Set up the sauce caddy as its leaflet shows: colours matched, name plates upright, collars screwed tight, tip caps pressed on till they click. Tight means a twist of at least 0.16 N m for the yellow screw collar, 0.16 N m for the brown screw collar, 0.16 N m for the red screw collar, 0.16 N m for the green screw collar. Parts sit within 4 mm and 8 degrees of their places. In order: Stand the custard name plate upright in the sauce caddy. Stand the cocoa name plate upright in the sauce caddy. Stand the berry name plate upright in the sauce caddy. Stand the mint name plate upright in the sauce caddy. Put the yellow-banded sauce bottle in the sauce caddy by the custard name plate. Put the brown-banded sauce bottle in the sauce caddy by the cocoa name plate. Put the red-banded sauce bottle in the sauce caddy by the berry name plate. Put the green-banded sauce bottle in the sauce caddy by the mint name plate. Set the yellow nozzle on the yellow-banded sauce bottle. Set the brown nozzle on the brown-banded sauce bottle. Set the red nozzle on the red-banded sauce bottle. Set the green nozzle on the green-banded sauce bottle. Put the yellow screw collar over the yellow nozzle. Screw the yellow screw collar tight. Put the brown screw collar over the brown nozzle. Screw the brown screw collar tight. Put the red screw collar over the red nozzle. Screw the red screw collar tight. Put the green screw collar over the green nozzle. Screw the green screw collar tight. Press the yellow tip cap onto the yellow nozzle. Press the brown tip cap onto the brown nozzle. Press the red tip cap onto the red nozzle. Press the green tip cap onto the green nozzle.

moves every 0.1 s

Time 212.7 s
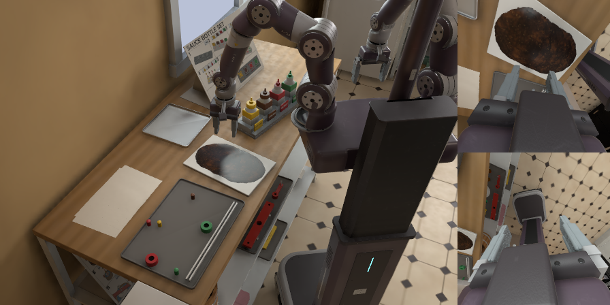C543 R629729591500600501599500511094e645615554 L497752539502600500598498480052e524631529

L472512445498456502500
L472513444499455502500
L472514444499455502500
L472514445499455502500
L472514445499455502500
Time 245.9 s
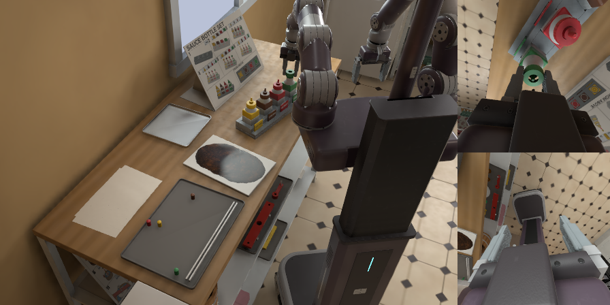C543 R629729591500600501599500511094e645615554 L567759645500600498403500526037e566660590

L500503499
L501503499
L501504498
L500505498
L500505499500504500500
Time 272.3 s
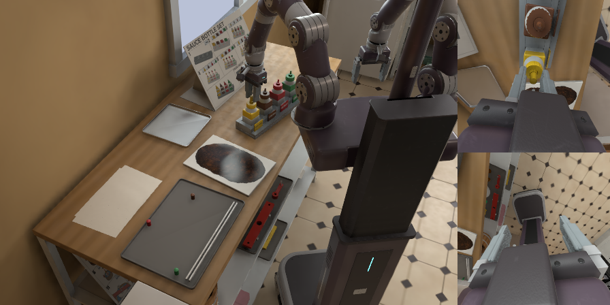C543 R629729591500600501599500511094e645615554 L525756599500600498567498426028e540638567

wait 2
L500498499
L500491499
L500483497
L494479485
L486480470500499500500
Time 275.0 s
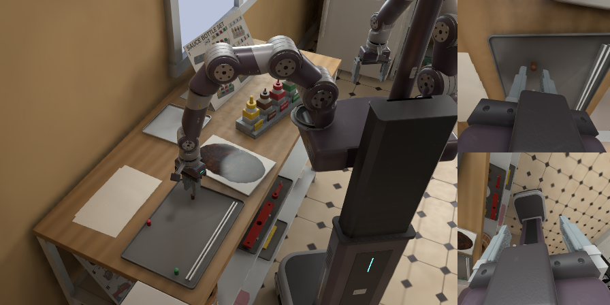C543 R629728591500600501599500511094e646615554 L470781502501600500579499439028e496658506

hold
hold
L500507500
L500516501500499500500
L501518501
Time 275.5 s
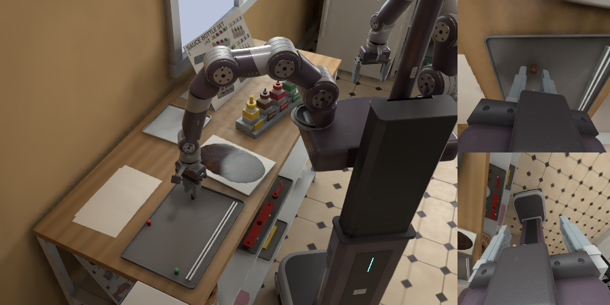C543 R629729591500600501599500511094e646615554 L470785502501600499579499439028e495662506

L501516500
L501510500
L501503500500500501472
hold
hold
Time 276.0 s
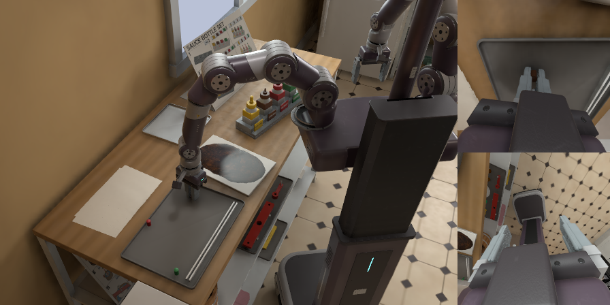C543 R629729591500600501599500511094e646615554 L470790502501600499580499439012e494666506

hold
L501497500
L502489501
L504478505
L511467517
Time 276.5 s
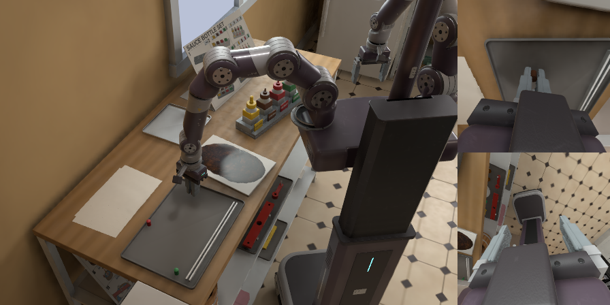C543 R629729591500600501599500511094e646615554 L471783504500600499580499439012e495661507

L519461530
L525463540
L529469546
L530474550
L530478550
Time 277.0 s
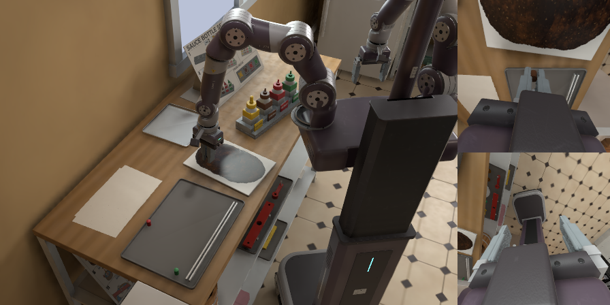C543 R629729591500600501599500511094e645615554 L485765528500600498580499439012e506642523

L532480551
L532482551501501499500
L532484551
L533485552
L533485553
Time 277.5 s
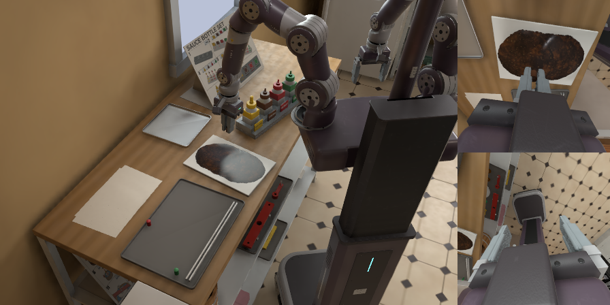C543 R629729591500600501599500511094e645615554 L503756555499600498579499439012e521633541

L533486553
L532487552
L532487552
L533487553
L534487553
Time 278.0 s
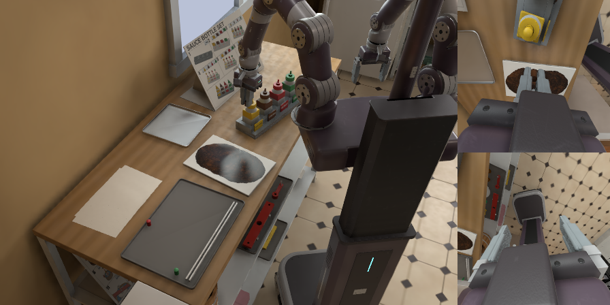C543 R629729591500600501599500511094e645615554 L520749584499600497579499439012e537630556

L534488552
L533490552
L532494553
L530498548501500498500
L521507532
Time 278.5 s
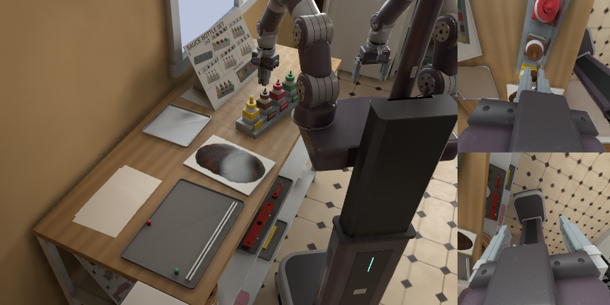C543 R629729591500600501599500511094e645615554 L537746611500600497579498439012e548634568

L510514515
L504511505
hold
hold
hold
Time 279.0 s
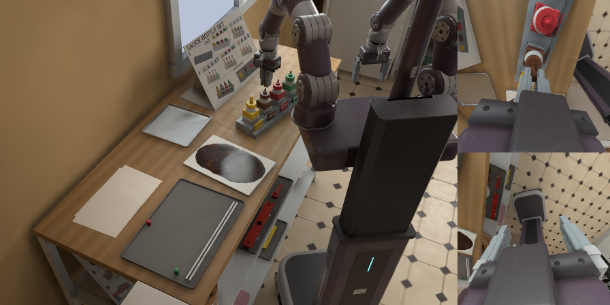C543 R629729591500600501599500511094e646615553 L539750613501600498579498439012e549638572

hold
hold
L500502499
L500505499
L500506499501500501500
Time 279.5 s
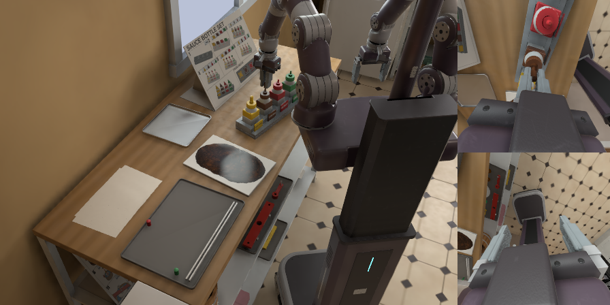C543 R629729591500600501599500511094e645615554 L538752614501600498579498439012e549639573

L500505499
L501505498
L501506499
L500506499
L500506499
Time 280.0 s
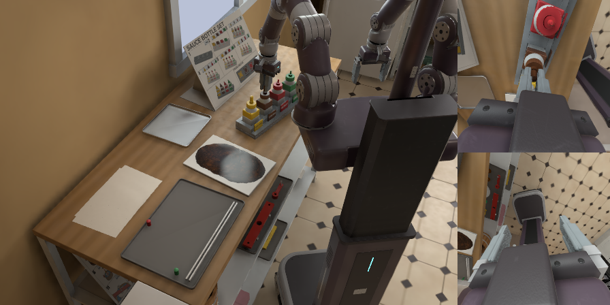C543 R629729591500600501599500511094e645615554 L538756613500600499579499439012e549641574

L501506499
L501506499
hold
hold
L500501499
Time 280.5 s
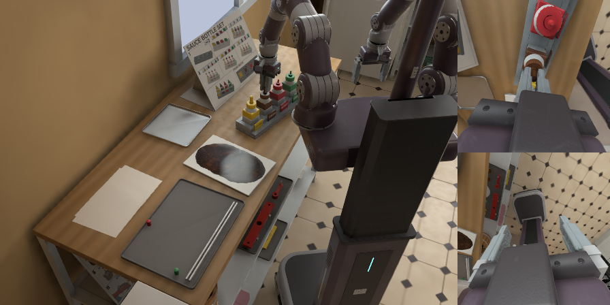C543 R629729591500600501599500511094e645615554 L538756613500600499579500439012e549642575

L500497499
hold
L501497499
hold
hold
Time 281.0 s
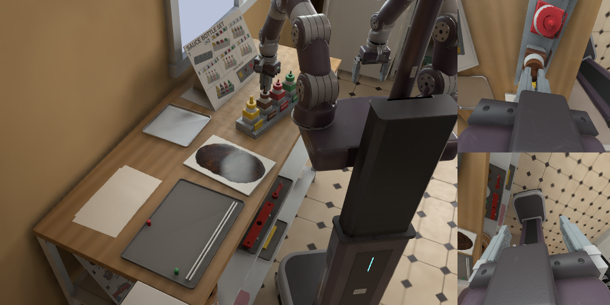C543 R629729591500600501599500511094e646615553 L538756613500600499579499439012e549641574

hold
hold
L500501499
L500502499500500500516
hold
hold
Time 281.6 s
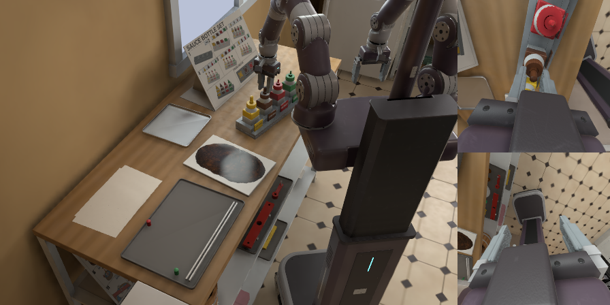C543 R629729591500600501599500511094e645615554 L538756613500600499579499439028e549642574

hold
L501498499
L501491499
L499482496
L490478483
L479480469500499500500
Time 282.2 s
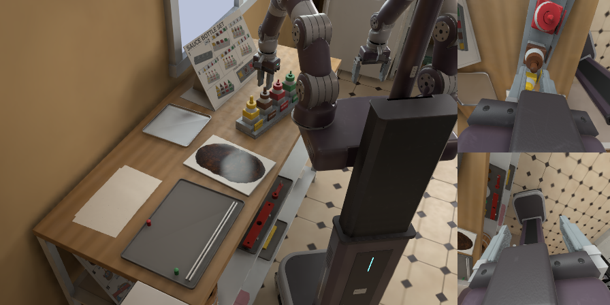C543 R629729592500600501599500511094e645615554 L536750611500600499579499439028e548637570

L471488458499498500500
L467498452499498500500
L465504450
L465506449499498501500
L465508450
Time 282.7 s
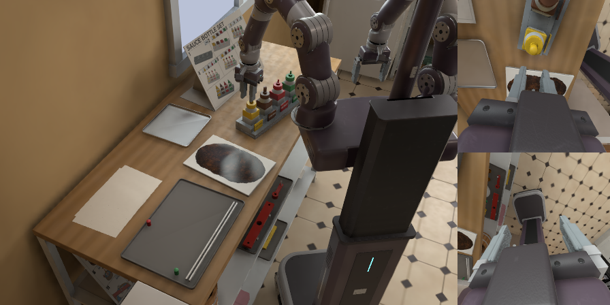C543 R629729591500600501599500511094e645615554 L518749586501600499581499441028e537631557

L465509449499498501500
L465510449499498501500
L466511450499498501500
L466511450499498501500
L466511449499498501500
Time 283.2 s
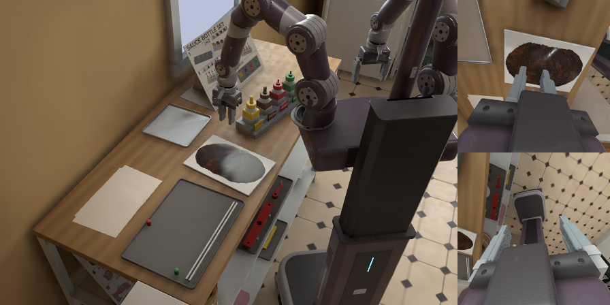C543 R629729591500600501599500511094e645615554 L498755560501600500583499444028e521633544

L466512449
L466512450499498501500
L466513449
L467513449499498501500
L466512450
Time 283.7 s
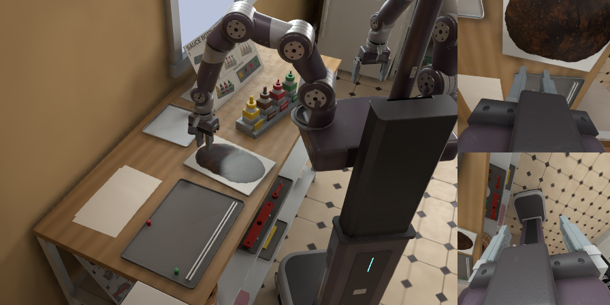C543 R629729591500600501599500511094e645615554 L479762533501600500585499447028e507641527

L466512450498498501500
L466513449498498501500
L466514450499498501500
L466514450
L466513450499498501500
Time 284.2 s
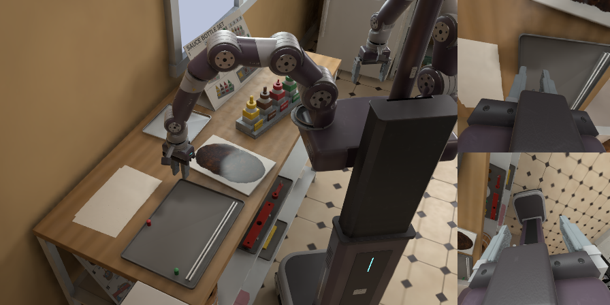C543 R629729591500600501599500511094e646615554 L459770506501600500586499450028e496653509

L466513450499498501500
L466514450499498501500
L466515451
L469515454499498501500
L478514466
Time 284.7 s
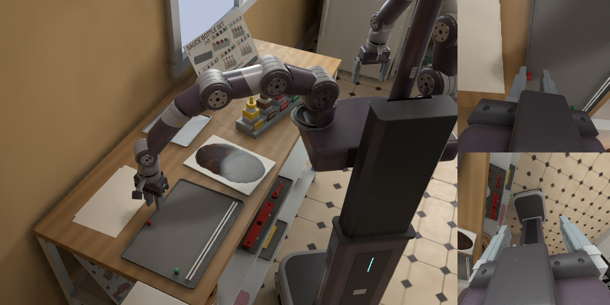C543 R629728591500600501599500511094e646615554 L440778480502600500588498453028e490675494

L487511480
L494506491
hold
hold
hold
